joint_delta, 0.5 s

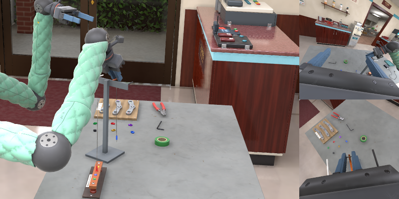R joints 81 10 -62 103 -108 84 23, 702 254 1107, 25 54 -80, 90 -43 0, 17. L joints 21 52 46 136 -100 88 16, 504 538 1265, 94 -28 -18, -27 -96 9, 110. Torso joints 560. Camera 1017 -1559 1684, -9 94 -34, 99 12 5

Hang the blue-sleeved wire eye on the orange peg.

R490516506525501507504494 L500499500499500500499500
